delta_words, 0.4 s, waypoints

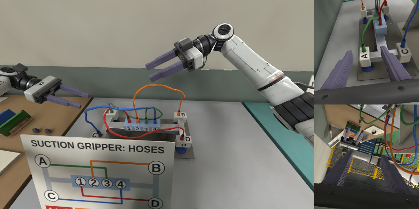R -23 175 366, -91 39 -16, 24 14 -96, 63. L -353 322 374, 89 45 -1, -2 1 -100, 63. Base. Head 2 43. Camera 520, 0 68 73, 100 0 0

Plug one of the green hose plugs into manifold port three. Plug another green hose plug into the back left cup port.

R left 31 up 97 near 11 cw 10 tipleft 6 open 7 L left 15 up 26 near 13 tipnear 1 open 7 B500500500
